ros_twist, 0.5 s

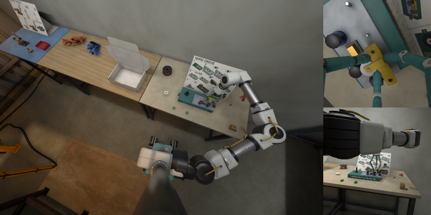R 588 -335 97, 0 0 -100, 34 -94 0, 24, tips 0 -18 198, 16 9 199, -16 10 199. Base. Camera 105 -11 956, 35 9 -93, 21 -98 -1

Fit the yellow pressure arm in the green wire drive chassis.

twist: {linear: {x: 0.000, y: 0.000, z: -0.026}, angular: {x: 0.00, y: 0.00, z: 0.02}}
gripper: {position: 0.009}
thumb: {thumb_x: 0.000, thumb_y: 0.000, thumb_z: 0.000}
index: {index_x: 0.000, index_y: 0.000, index_z: 0.000}
middle: {middle_x: 0.000, middle_y: 0.000, middle_z: 0.000}
cmd_vel: {linear: {x: 0.000, y: 0.000}, angular: {z: 0.000}}
